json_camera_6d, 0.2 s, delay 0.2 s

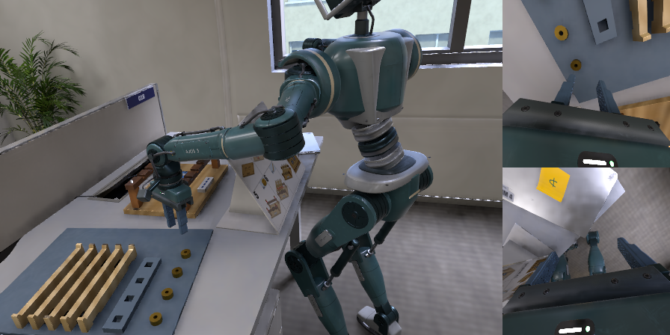R 247 -261 1421, 9 90 43, 76 -34 55, 110. L -192 150 927, 7 91 42, -74 -23 63, 41. Base. Camera 605, -9 -90 -43
{"right": {"position": [0.247, -0.261, 1.421], "rotation": [-0.642, -0.278, 0.714, 0.762, -0.337, 0.553], "gripper": 0.110}, "left": {"position": [-0.192, 0.150, 0.927], "rotation": [-0.670, 0.351, -0.654, -0.739, -0.234, 0.631], "gripper": 0.041}, "base": [0.000, 0.000, 0.000]}

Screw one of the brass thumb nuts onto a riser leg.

{"right": {"position": [0.247, -0.261, 1.421], "rotation": [-0.642, -0.278, 0.714, 0.762, -0.338, 0.553], "gripper": 0.110}, "left": {"position": [-0.182, 0.169, 0.910], "rotation": [-0.629, 0.379, -0.679, -0.773, -0.210, 0.599], "gripper": 0.041}, "base": [0.000, 0.000, 0.000]}
